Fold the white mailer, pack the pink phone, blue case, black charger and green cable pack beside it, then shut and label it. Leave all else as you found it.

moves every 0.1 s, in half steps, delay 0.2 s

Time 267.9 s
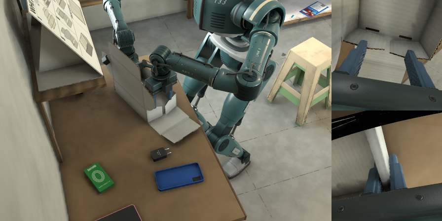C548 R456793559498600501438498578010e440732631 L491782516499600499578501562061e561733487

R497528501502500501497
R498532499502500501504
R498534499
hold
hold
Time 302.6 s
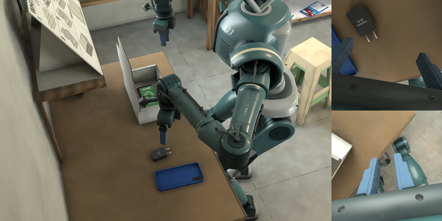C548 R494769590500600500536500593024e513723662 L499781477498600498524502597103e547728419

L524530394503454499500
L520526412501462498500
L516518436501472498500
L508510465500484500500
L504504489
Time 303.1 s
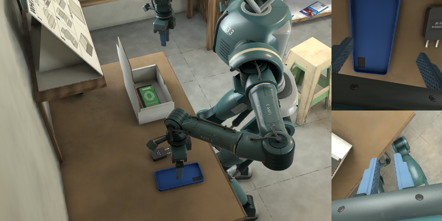C548 R494769590500600500536500593024e513723662 L505789449499600500483500598103e572725416

hold
hold
L499520502
L499538502501502498500
L500540500
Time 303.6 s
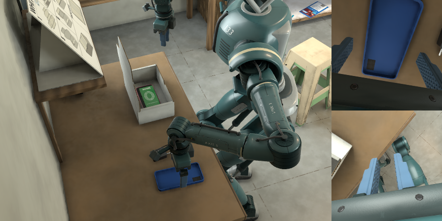C548 R494769590500600500536500593024e513723662 L506791444499600500476500597103e575724417

L500532500
L500516500
L500504500
hold
L500500500500500500470
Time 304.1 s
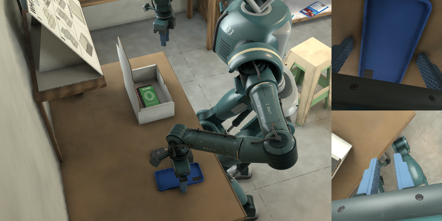C548 R494769590500600500536500593024e513723662 L506799445500600500476500597103e573724416

hold
hold
hold
hold
hold
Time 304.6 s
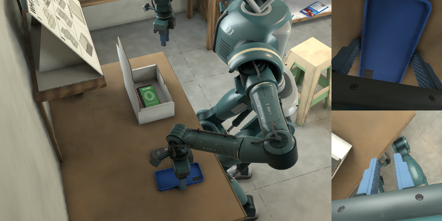C548 R494769590500600500536500593024e513723662 L506799445500600500476500597078e573724416

L500498500
L500484500
L500468500
L500460500
L500462500
L500476500
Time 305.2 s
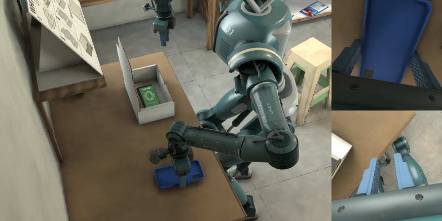C548 R494769590500600500536500593024e513723662 L506794445500600500476500597077e574724417

hold
hold
L500500500
L501498504500502500500
L498490525499512497500
L495480551499526496500
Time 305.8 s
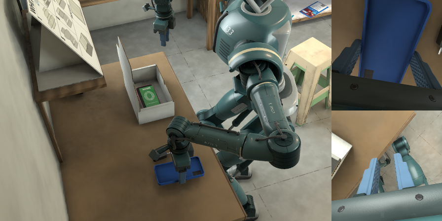C548 R494769590500600500536500593024e513723662 L506790445500600500477500597077e575724417

L492468578502542494500
L492460597502552494500
L490458607502554494500
L490460609504556495500e394510512
L487464610503556497500e388502523
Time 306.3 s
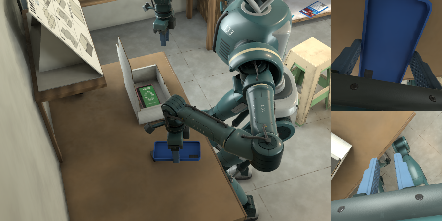C548 R494769590500600500536500593024e513723662 L505782463504600500511500599077e564726416

L488468608503552499500e382498535
L486470612502552501500
L485472611501550504500
L486476614499548508500
L486480614497544509500
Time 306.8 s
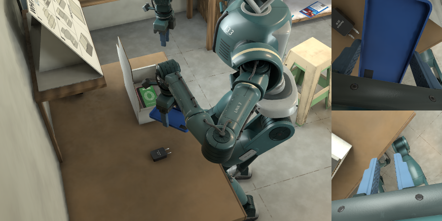C548 R494769590500600500536500593024e513723662 L501773493505600499558498582077e533727424

L483484610496542511500
L476490606496540511500
L468500591497536508500e437488590
L460508573499530504500
L449520554503526499500
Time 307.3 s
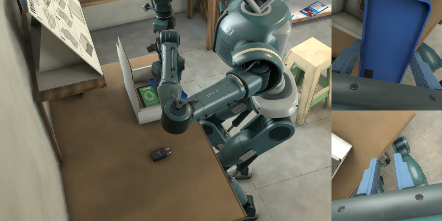C548 R494769590500600500536500593024e513723662 L496769523495600495585507552077e504725449

L441532541505522493500
L445542530505516491500
L455550520506512494500
L469558510506508496500
L482562502503504499500
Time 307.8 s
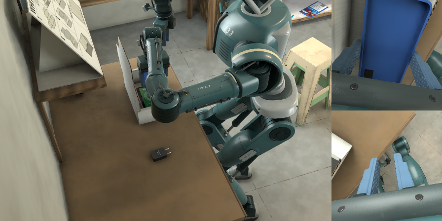C548 R494769590500600500536500593024e513724662 L483777535499600498594502533077e496728462

L492554499
L498542499500500500514
L500530500500500500510
L500524500
L500512500
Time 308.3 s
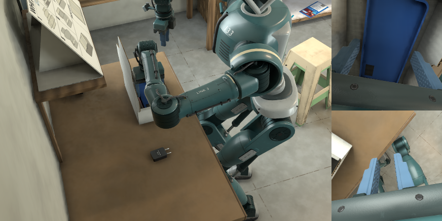C548 R494769590500600500536500593024e513724662 L480791536500600500595500530087e496736463

hold
hold
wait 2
L501470498
L504442495500502500500
L508436488499510502500
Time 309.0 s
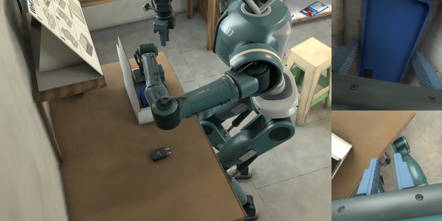C548 R494769590500600500536500593024e513724662 L480792536500600500595500530087e497738463

L516446478499518504500
L531452460495532507500
L544456441494544511477
L550466424492556510500
L547476413490562509500
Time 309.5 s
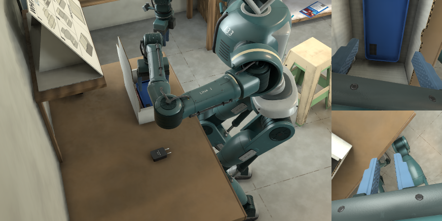C548 R494769590500600500536500593024e513724662 L485777530495600498599505512087e498731458

L534492408490560503500
L520504405492556497500
L507520401496556494500
L503530395496558492500
L501538392496562492500
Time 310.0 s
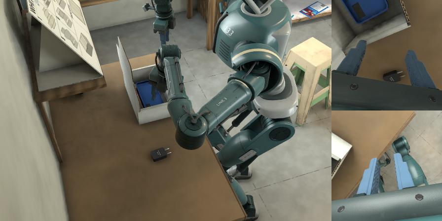C548 R494769590500600500536500593024e513724662 L494774506490599497591508459064e515728437

L502544397496564492500
L492548400496560492500
L482546405499552491500
L477540420499540491500
L480530442500528494500
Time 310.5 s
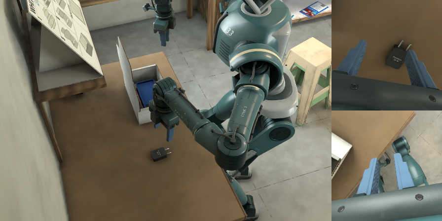C548 R494769590500600500536500593024e513724662 L493785478496600500555502417064e541731421

L488516468499516497500
hold
hold
L499500502
hold
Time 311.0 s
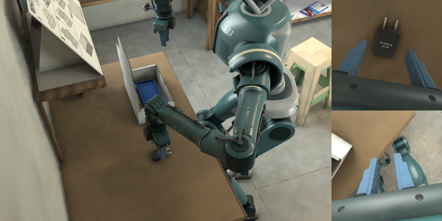C548 R494769590500600500536500593024e513724662 L489790467500600500540500408064e547731419

hold
L504514501
L506528502
L504532501
L500526500
L500522500
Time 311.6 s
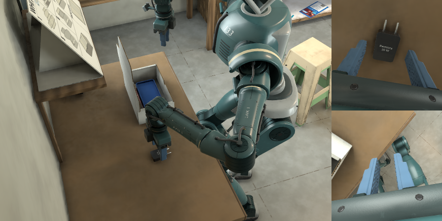C548 R494769590500600500536500593024e513724662 L490793467500600500540500408064e547732419

L500520500
L500514500
hold
L500500500500500500470
hold
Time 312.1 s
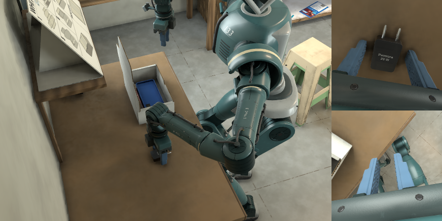C548 R494769590500600500536500593024e513724662 L490799467500600500540500408064e546733419

hold
hold
hold
hold
L500498500
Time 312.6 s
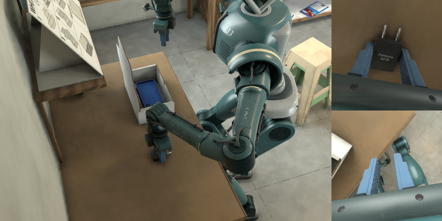C548 R494769590500600500536500593024e513724662 L490799467500600500540500408038e547733419

L500484500500500500496e498488499
L500468500
L500460500
L502462501
L500476500
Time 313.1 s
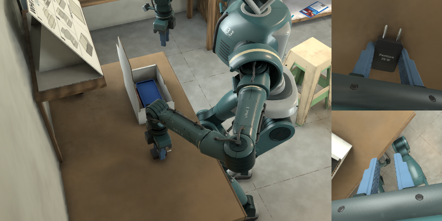C548 R494769590500600500536500593024e513724662 L490795468500600500540500408037e547731419

L500492500
hold
hold
L509488522501488503500
L519474549501476503500
L525460574501464504500
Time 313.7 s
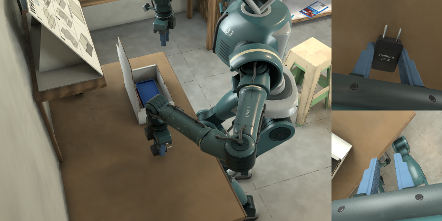C548 R494769590500600500536500593024e513724662 L490790467500600500540500408037e547730419

L525452593501454504500
L519448604501446503500
L507450606502442501500
L505462608504440501500e395484559
L509474607503440503500
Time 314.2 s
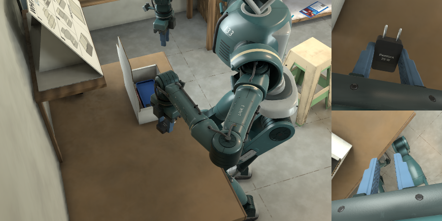C548 R494769590500600500536500593024e513724662 L496779488496600500570502428037e535730423

L514484605502442505500
L514494600502444505500
L499502587503448503500
L480504569504454499500
L453510562506452496500
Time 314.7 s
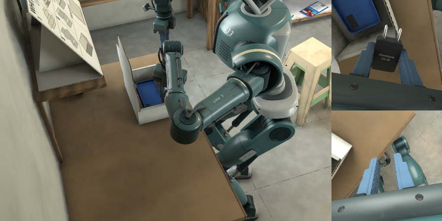C548 R494769590500600500536500593024e513724662 L499773516493600498597506475037e508727443

L432516561506448494500
L432524550506454494500
L441532535506466496500
L459542522503478497500
L475550512501486498500
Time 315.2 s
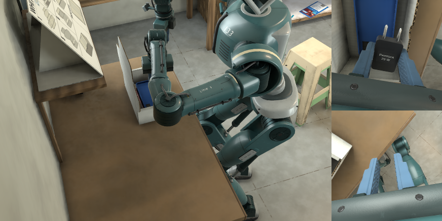C548 R494769590500600500536500593024e513724662 L486777534498600499598502519037e497729460

L488550504
L496542501502498501514e502516501
L498532499502500501506e503510499
L500522500e503510499
L500512500e500502500
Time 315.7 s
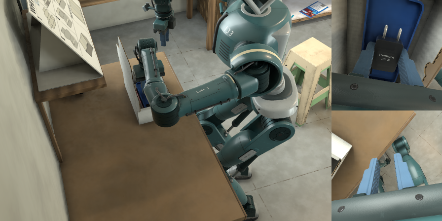C548 R494769590500600500536500593024e513724662 L480789537500600500595500531040e496735464

hold
hold
hold
hold
hold
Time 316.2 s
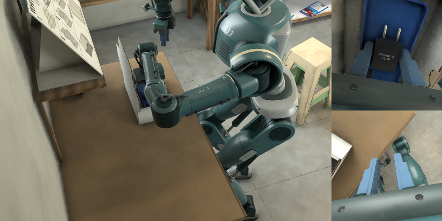C548 R494769590500600500536500593024e513724662 L480792537500600500595500531043e496736464

L500480500
L500456500
L501434498
L504424495
L511436487
L521454476
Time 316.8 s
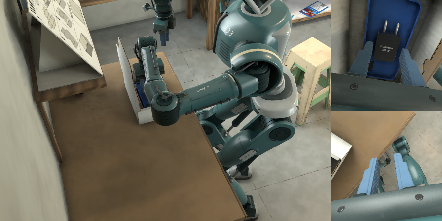C548 R494769590500600500536500593024e513724662 L480783537500600501595500531043e496732463

L542464459
L556470448
L553482463
L539494486
L520498498
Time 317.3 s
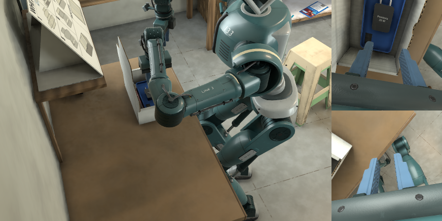C548 R494769590500600500536500593024e513724662 L488770528500600501595500531043e500726455

L507500498
hold
hold
B500499501
B497496507
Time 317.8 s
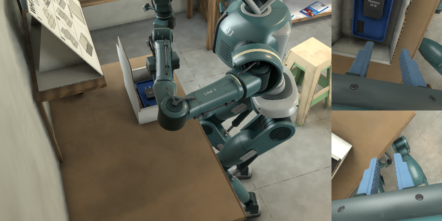C548 R494769590500600500536500593024e513724662 L494769526500600500595500531043e502726453

B491490517
B484482530
B479475541
B476470549
B474467553
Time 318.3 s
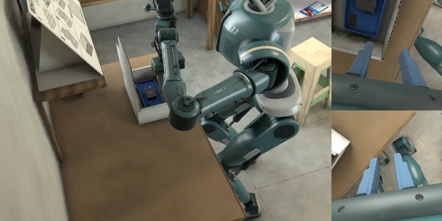C548 R496769589500600500530500595024e511724662 L500769526500600500593499537043e510726453

B474466555
B474467553
B476469549
B480474542
B485481532
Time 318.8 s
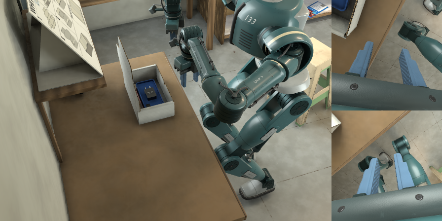C548 R504769590500600500511500599024e504724664 L520769529500600500584500555043e544726459

B491489520
hold
hold
R496500499498498499500 L497500497502500501500 B500500500
R480496495492484497500 L483496481508502503500
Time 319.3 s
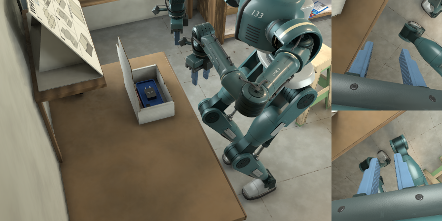C548 R506769591500600500502500600024e500724665 L528769531500600500579500562043e561726464

R460490493486466497500 L466490465513506505500
R438486485478448497500 L448484444523510508500
R422482479471436498512 L433480430528510510492
R416480479468430501500 L429480424530510512500
R414480480466430505500 L427480424529512514500
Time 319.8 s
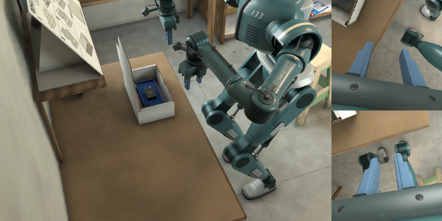C548 R496767588504599488473513595024e501726668 L519767522496599514582495557043e567728460

R414480480464432511500 L427480424531512515500
R414482479463432515500 L429480424531512515500
R414482479462432517500e490510480 L429480424528510516500e492506504
R414480479461434520500 L428480426528510516500e480502510
R416478479460438524500 L429480435526510517500
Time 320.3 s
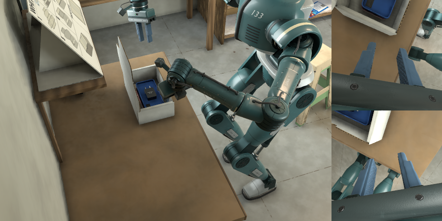C548 R473761583513591462421533552036e501731668 L499761501487590543588490546035e575733456

R417480477459440528500 L434484447524510517500
R425482472459442532500 L441486469518510515500
R438484466461448533500 L450488491514510513500
R455486465469458529500 L458490506510510514500
R473490467477468524500 L464492513507510511500
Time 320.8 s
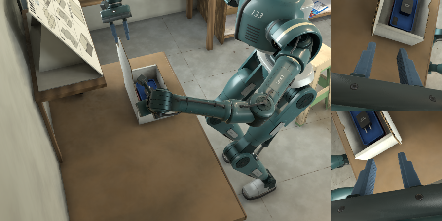C548 R451756577521577440402518489036e497733656 L481757487480575563593494536035e566734461

R490492480487484514500 L480496510504506508500
L494498504
R500500500500500500500
hold
hold
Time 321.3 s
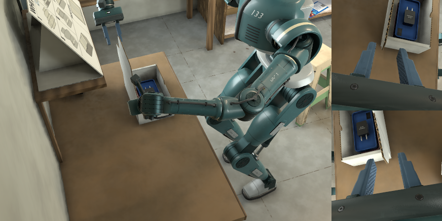C548 R446754572522571433405501469036e495734647 L476755489479570568595499530035e559733466

R509514486500502500500 L491516514500498500500
R516530472499504502500 L482532528500496500500
R516538465 L482540534
R512534470500500500464 L487534531500500500465
R508520482 L493520519
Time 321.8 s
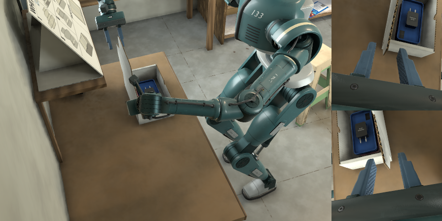C548 R448758568521571432404501471036e495737647 L473760493478571567595499532035e558735467

hold
R500500500
hold
hold
R500500500500504500500 L500500500500496500500
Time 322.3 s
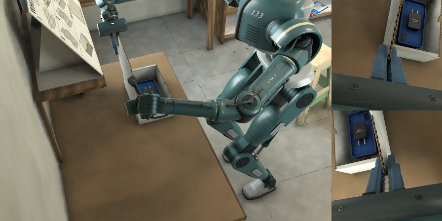C548 R449762564522571433404501470004e495739646 L472763496478571567595499532003e557738468

R506500500500518500500e506502536 L506500502497482501500e532504475
R514502503502536501500 L511500506497464501500
R523502502502556501500 L518500510497446501500
R527502501502568501500 L521500514499434502500
R529504497502570501500 L521500518499430502500
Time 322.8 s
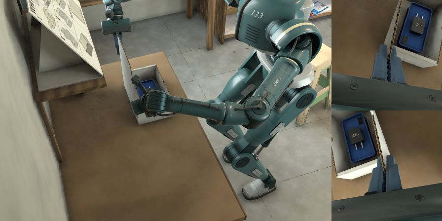C548 R451762565507571430401500490002e497740654 L473763497465571561587500550002e564739463

R529506495503568499500 L519502519499432502500e554480472
R529506491501564498500e505512504 L516502522499434502500e529486485
R525506488500564500500e496536475 L513502524501434503500e504516501
R522508484500564500500e489532454 L509502524501434504500e478538516
R521508482497568501500 L506504525502432505500e457536525
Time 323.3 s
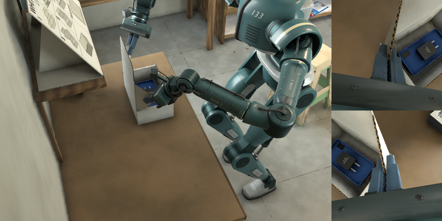C548 R458762564461569439415497552002e502741667 L479764502433569527539502592002e581738454

R522508480494568504500 L503506527503432510500
R521510482493562508500 L504506525502438513500
R520512484489550513500 L505508523500448519500
R518516489487536519500 L507512517498462525500
R518520496487522525500 L510516514496478530500
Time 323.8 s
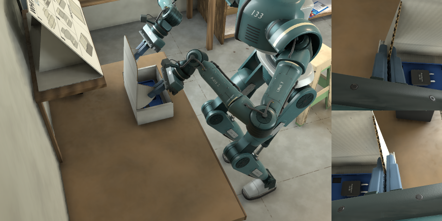C548 R464763559426561470461499592002e498748650 L481765509423561482479501598002e571747461

R519524500487510531500 L516520510492490535500
R518528504488502534500e513530511 L516522508487498536500
R515526505489500530500e512526513 L514520507489500532500
R513522505492500523500e510522508 L509516505491500525500
R508516501496500511500 L503510503495502513500
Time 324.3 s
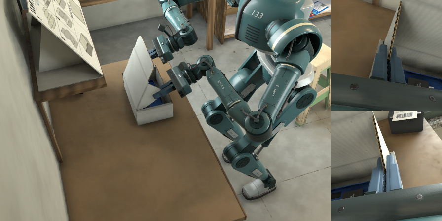C548 R468767559409532475474502597002e500756645 L485770512411533467465498593002e570758465

hold
hold
L499500502499500497515
L499500502499500497514
R500506500
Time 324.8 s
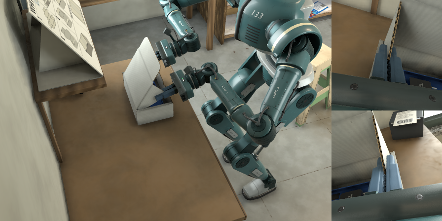C548 R469769559406523474474503597002e501759646 L486771512409524467465497594002e573761465

hold
L500498500
L521494507e501494496
L545486516
L551484511501500498500
L541488497502500494500
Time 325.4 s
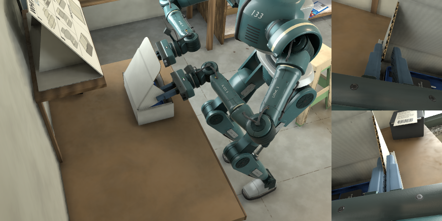C548 R470769559406523473473503596002e501759646 L488771513409524467465498594016e573761465

L533484467503500486500
L531476437504500476500
L512468441498504470500e536434457
L486466468487512466500
L459456484475522457500
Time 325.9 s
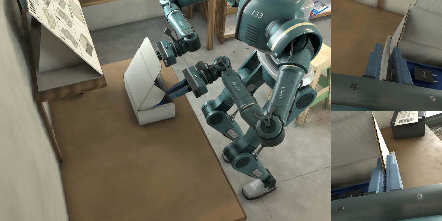C548 R470769559407523473473503596002e501759646 L499766508412534468465499594016e581756459

L445446487470532447540
L440440490469538443540
L443442495471544443540
L445446506472548448535
L450452521475550451500
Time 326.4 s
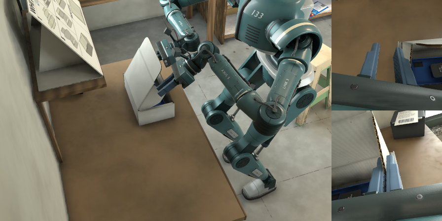C548 R470769559407523473473503596002e501759646 L488753502426563476494530595028e573737457

L458462542476550454500
L463470559477552456500
L467476575479556457500
L474480586481560457500
L482486589484562461500
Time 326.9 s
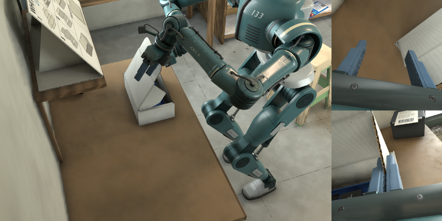C548 R470769559407523473473503596002e501759646 L475741510452587487552540575063e554721471

L489490585487562464500
L508504562494544475500e475474555
L525518538498522487500e499484510
L530528517501506492500e506502487
L528534510504500489500e502514488
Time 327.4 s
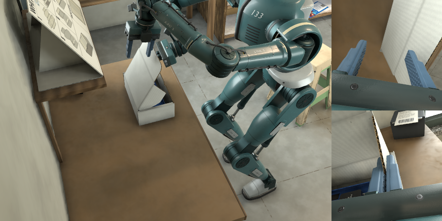C548 R470769559407523473473503596002e501759646 L472738532479598494593522531063e540711493

L523542506505500487500
L518550504505500487500
L516554503503500486500
L514556503503500486500
L506550500504500489500
